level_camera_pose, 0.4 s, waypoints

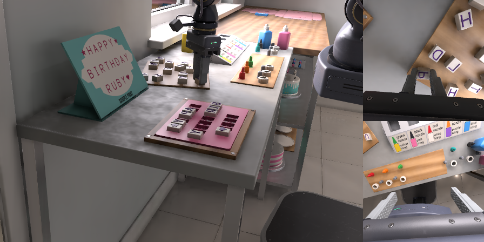R 327 52 1337, 0 100 0, 48 0 88, 110. L 70 295 1018, 0 100 0, -43 0 90, 25. Camera 322, 2 39 92, 100 -6 0
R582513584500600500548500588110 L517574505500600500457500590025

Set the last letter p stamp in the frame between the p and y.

L517567504500600499458500591016
